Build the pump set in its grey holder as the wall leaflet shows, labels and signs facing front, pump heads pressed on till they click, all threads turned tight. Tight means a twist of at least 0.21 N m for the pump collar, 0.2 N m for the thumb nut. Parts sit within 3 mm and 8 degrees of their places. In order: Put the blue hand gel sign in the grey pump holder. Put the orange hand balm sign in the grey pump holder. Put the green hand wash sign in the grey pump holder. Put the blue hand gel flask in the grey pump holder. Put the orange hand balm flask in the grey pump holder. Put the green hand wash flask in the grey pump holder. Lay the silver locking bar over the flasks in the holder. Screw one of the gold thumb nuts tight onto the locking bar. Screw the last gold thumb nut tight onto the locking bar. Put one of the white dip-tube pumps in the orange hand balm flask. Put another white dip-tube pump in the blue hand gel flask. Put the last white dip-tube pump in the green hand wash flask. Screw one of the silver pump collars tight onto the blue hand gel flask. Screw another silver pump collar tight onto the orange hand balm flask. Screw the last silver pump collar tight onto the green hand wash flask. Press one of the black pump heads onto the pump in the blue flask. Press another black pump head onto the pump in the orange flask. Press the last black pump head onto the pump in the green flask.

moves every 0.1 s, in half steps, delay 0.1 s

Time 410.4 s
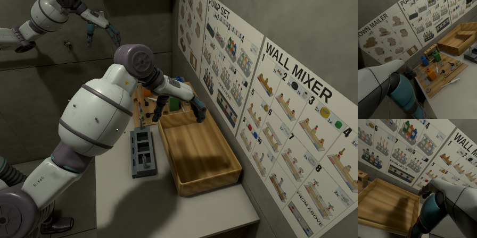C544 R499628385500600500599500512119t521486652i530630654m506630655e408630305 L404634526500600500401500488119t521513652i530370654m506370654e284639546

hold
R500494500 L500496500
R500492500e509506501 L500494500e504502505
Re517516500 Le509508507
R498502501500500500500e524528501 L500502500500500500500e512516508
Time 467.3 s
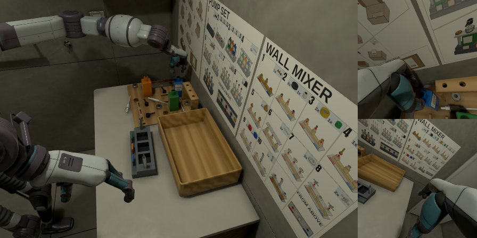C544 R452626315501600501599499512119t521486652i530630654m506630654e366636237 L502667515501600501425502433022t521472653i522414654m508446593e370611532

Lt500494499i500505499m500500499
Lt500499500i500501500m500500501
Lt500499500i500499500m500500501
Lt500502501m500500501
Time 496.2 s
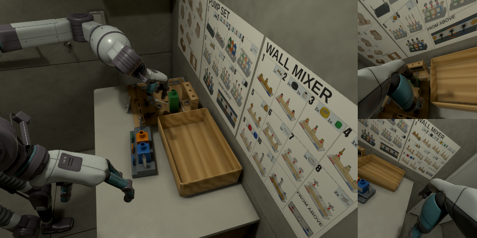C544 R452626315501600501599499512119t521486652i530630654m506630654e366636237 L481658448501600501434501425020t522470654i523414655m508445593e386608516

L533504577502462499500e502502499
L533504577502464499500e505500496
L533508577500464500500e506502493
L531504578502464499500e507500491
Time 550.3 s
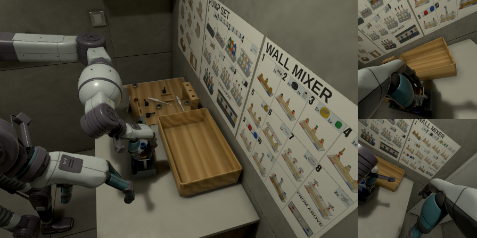C544 R452626314501600501599499512119t521486652i530630654m506630654e366636237 L468672378500600500414500449021t522463653i534423655m509420654e408611478

L498496505497614499500t500489497
L500496504497608499500t499489497i499506499m500505499e458482594
L501498504496600500500t498489497i499507498
L503496503494588500500m500505498e469488558
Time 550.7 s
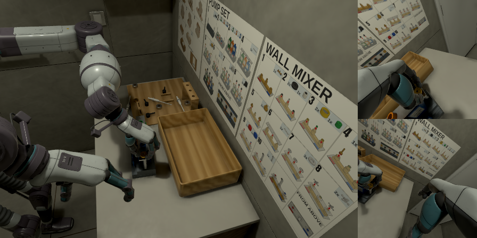C544 R452626315501600501599499512119t521486652i530630654m506630654e366636237 L468672378500600502403500524018t523461653i534424655m509422655e400607495

L501496504494580500500
L503494503496562500500t499492498i499504499m500503499
L503496503496508501500t500498500i500501500m500501500e496514506
L503496501498454501500t500501500i499500500m500499500
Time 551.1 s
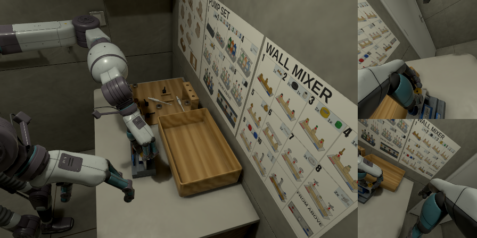C544 R452626315501600501599499512119t521486652i530630654m506630654e366636237 L468672379500600501425500566018t523461653i534424655m509422655e398606500

L500498500500422500500i500500499
L500500500502410499500t500501500i500500499m500499500
L499502498503402501500i500499500m500499500e533510433
L500502496503394501500t500503500i500497500m500497500
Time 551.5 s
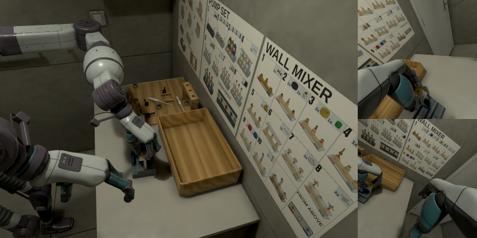C544 R452626315501600501599499512119t521486652i530630654m506630654e366636237 L468671379500600499402500518021t523463653i534422654m509421655e402610492

L500502496504388500500t499498500i499500500m500502500e544514394
L500504496505386502500t499494500m500506500e542514384
L499502496507390501500t499497500i500501500m500506500e541478382
L499500496506424500500t500500499m500506500e528464415
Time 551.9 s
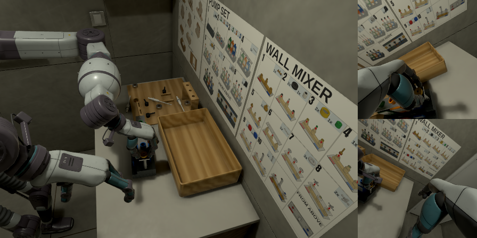C544 R452626315501600501599499512119t521486652i530630654m506630654e366636237 L468671378500600497418498443021t521463654i533421655m509423655e409612472

Lt501494498i500502499m500503498
Lt502489497i499504499m499505497
Lt502486497i499506499m499507496
L500498500501500502500t501489497i499504499m499506497
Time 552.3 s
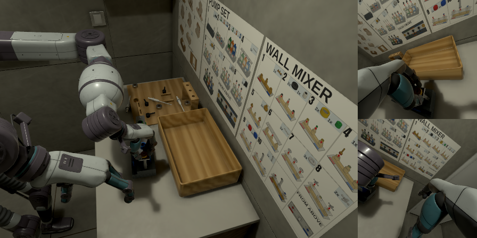C544 R452626315501600501599499512119t521486652i530630654m506630654e366636237 L468671378501600499434500425019t521462653i534423654m509422655e411609467

Lt500492498i500503499m500505498
L500498500501520502500t501491498
L498498501500564500500t501491498e485476560
L497498503497598499500
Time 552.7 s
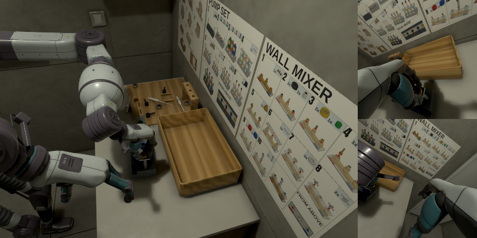C544 R452626314501600501599499512119t521486652i530630654m506630654e366636237 L468671378500600500426500432018t522461653i534423654m509423655e410607472

L497496503497614499500i499504499m500506497e463472612
L497496503496614500500t500490497m500507497
L499496503496608500500t499489497i499506498e457486597
L501496502496600500500e462482578
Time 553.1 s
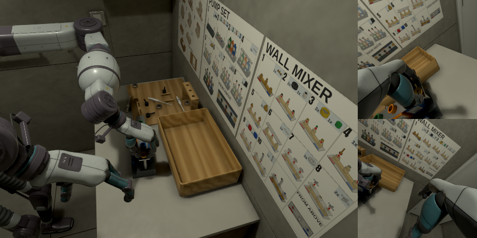C544 R452626315501600501599499512119t521486652i530630654m506630654e366636237 L468672379500600501400500504018t523460653i534422654m509423655e403603492

L500494500496590500500e472470554
L500494500494580500500
L500494500494566500500t500491498i499504499m499506498
L500496500496518500500t500497499i500502500m500502499e491530515
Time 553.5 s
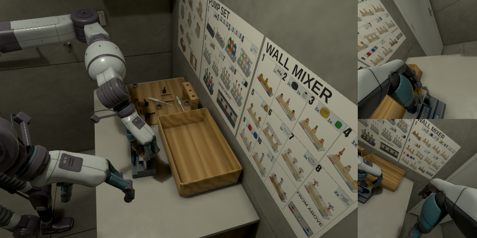C544 R452626315501600501599499512119t521486652i530630654m506630654e366636237 L468672379500600502421499561018t522460653i534423654m509423655e398599500

L499496498498462501500t501500500i500499500m501500500e499548498
L497498499498426501500t500501500m500499500
L499498498500410500500i500499500
L499500498503402501500t500501500i500499500m500500499
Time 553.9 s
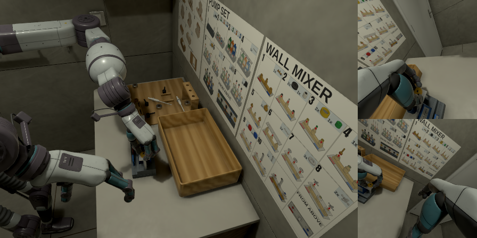C544 R452626315501600501599499512119t521486652i530630654m506630654e366636237 L468671379499600500411500545021t522462653i534421654m510420656e399606499

L499502496504396500500t500503500i500497500m500498499e539508415
L500502496504388500500t499499500i499499500m500501499
L500502496504384500500t499495500m500501500e542514384
L499504496507386501500i499500500m500501500e538508381
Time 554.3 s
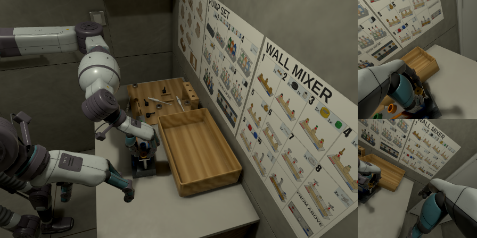C544 R452626315501600501599499512119t521486652i530630654m506630654e366636237 L468671379500600498407499464023t522463653i534419654m509420654e407610479

L499500498506448500500t500499500
L500498500504536499500t502496499i500502500m499503499e495474526
L500498504501596497500t502492498i500505499m499506498
L499496507499614498500t502490497i500505499m500507498e465472605
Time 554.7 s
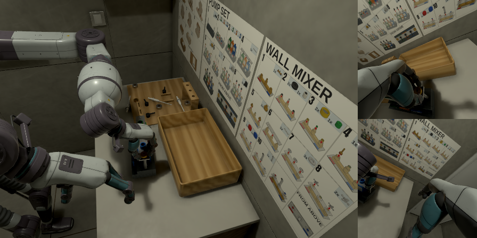C544 R452626314501600501599499512119t521486652i530630654m506630654e366636237 L468671378500600499417499444021t521461654i533419655m509419655e409609474

L500498504497612499500t500489497i500504499m500506498
L501498502496606500500i499504499e459486590
L503498501496596500500t497489497i499506499m500506498
L503496501496586500500e473488552
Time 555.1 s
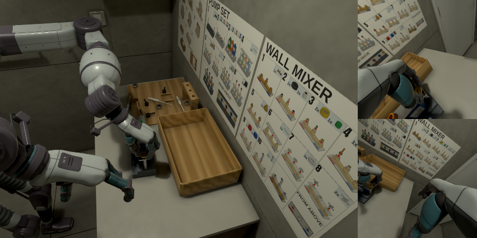C544 R452626315501600501599499512119t521486652i530630654m506630654e366636237 L467672379500600501402499519018t523459653i534421654m509421655e402604493

L503496501496576500500
L503496501496554500500t499493498i500503499m500504499
L503498501496502501500t500498500i500501500m500501500e494514507
L500498500496452501500t501500500i500499500m499500500
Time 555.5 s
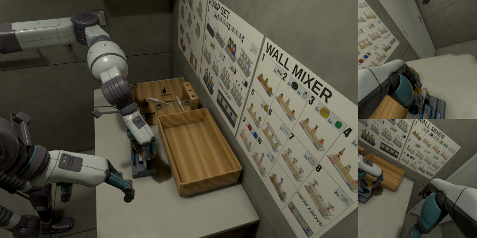C544 R452626315501600501599499512119t521486652i530630654m506630654e366636237 L468672379500600501425499567018t522460653i534422655m509421655e398604500

L499498498498424501500t501500500m500499500
L499502498502410499500t501500499i499498499m500499499
L501504497503402501500t501501499m500499499e535508432
L500504496504394500500t500504500i500496500m500496500
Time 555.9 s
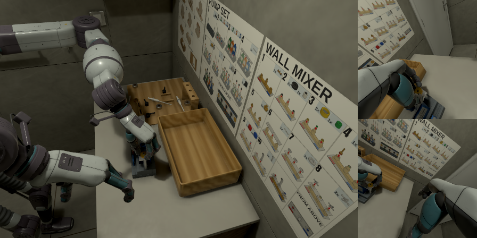C544 R452626315501600501599499512119t521486652i530630654m506630654e366636237 L467671379500600499402500518021t522461653i534419654m509420655e402607493

L500502496504388500500t499501500i500498501m500502500e544512394
L500500496504384500500t499500500i500498501m500505500
L499500496505392502500e536494386
L497502497506466500500m500505500e518466454
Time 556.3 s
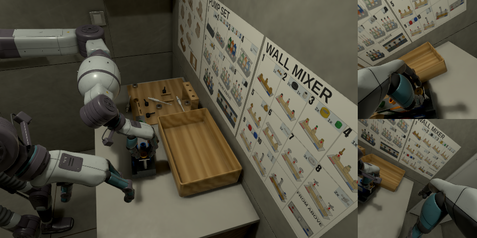C544 R452626315501600501599499512119t521486652i530630654m506630654e366636237 L468671379500600497418498443024t521463653i533417655m509422655e409610473

L500498500506552498500t500498499i500502499m500501499
L498500505502602499500t500493499i500505499m500504498
L498496505498614501500t501490498i500506499m500505498
L499496503496612500500t501489497i500505499m500505498e457494601
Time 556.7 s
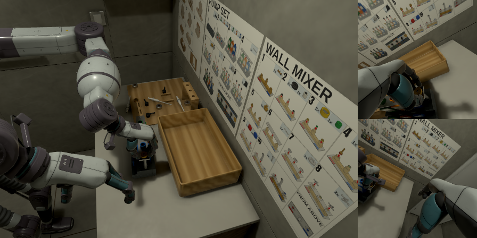C544 R452626315501600501599499512119t521486652i530630654m506630654e366636237 L467671379500600501403500474020t522461653i533419654m509422655e405604485

L502498499496606500500i499505499m500505498
L501496497496594500500i499506499m500506498e467492567
L501496497494582500500t500491498
L501496497494574500500e482490531
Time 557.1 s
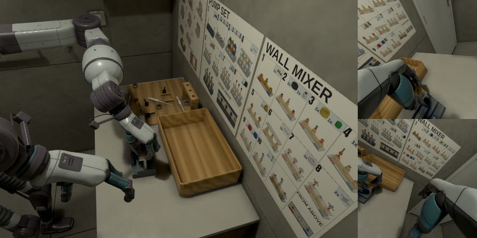C544 R452626315501600501599499512119t521486652i530630654m506630654e366636237 L468672379500600502410499544018t522460652i533420655m509423655e399603499

L499496498496546500500t500495499i500503499m500503499e490506517
L499496498498490501500t501499500i500499500m500500499
L497502497499444503500t500500499m500498500
L499500496500420500500t501501500i500498500
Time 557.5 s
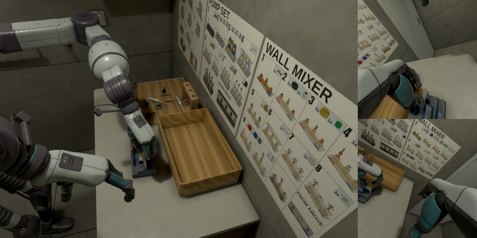C544 R452626315501600501599499512119t521486652i530630654m506630654e366636237 L468671379500600501422499562018t521460653i534421654m509423655e398603500

L499502496502408499500m500499500
L499502498502400499500t501501500i500498500
L499504498504392500500t500502500i500498500m500498500e541512408
L499504498504384500500t500499500i500502500m500501499
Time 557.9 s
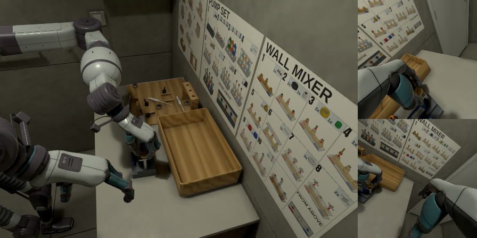C544 R452626315501600501599499512119t521486652i530630654m506630654e366636237 L467671379499600498400499497023t522462653i534418655m509420655e404607487

L501500497506382500500t500497500i500505500e542514380
L501500497506402500500e534488396
L502498499506482498500t500501500i500501500e512460471
L499496503504564499500t500498499i499501499m500502499
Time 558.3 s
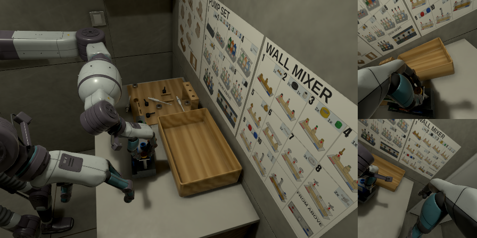C544 R452626314501600501599499512119t521486652i530630654m506630654e366636237 L468672378500600498424498435020t522461653i534420655m509420654e410609472

L497500508502606499500t501493498i499503498m500505498
L497496508497612499500t501490497i499505498m500506498
L500496504497608497500t500491498e456496600
L501496502495604498500
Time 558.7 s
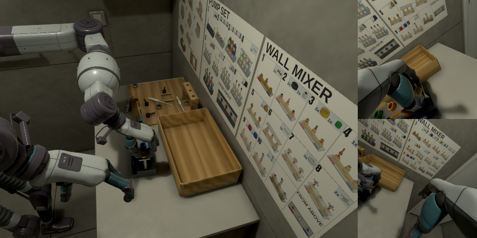C544 R452626315501600501599499512119t521486652i530630654m506630654e366636237 L467672379499600501400499498018t523459652i534420654m509421654e403603490

L503494501496592500500e468492565
L503496503496580500500t499492498
L503494501496572500500e485492528
L503494501496534500500t500496499i500502500m500502499e489508515
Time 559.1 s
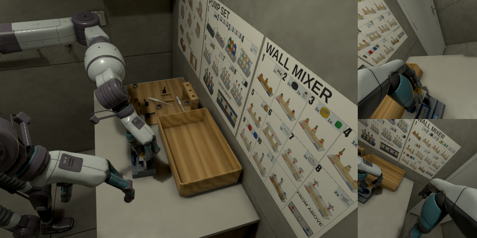C544 R452626315501600501599499512119t521486652i530630654m506630654e366636237 L467672379500600502419499558018t522460653i533422654m508421654e398602500

L502496499496478501500t501500500i500499500m500499500
L500500500498438501500
L499502498500418500500t500501500i500499500m500499500
L499504498503406501500i500499500m500499500
